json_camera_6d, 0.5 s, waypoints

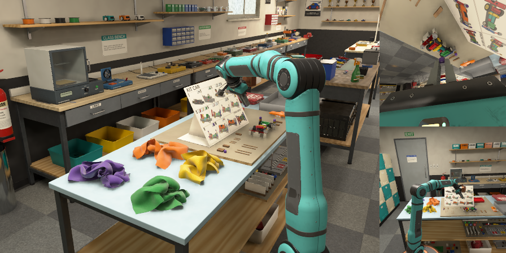R 280 -117 1633, 49 69 53, -47 -30 83, 12. Base. Camera 618, 0 -94 -33
{"arm": {"position": [0.280, -0.117, 1.633], "rotation": [-0.733, 0.655, -0.181, -0.472, -0.299, 0.830], "gripper": 0.012}, "base": [0.000, 0.000, 0.000]}

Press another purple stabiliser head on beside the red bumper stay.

{"arm": {"position": [0.311, -0.027, 1.664], "rotation": [-0.733, 0.656, -0.180, -0.471, -0.299, 0.830], "gripper": 0.000}, "base": [0.000, 0.000, 0.000]}
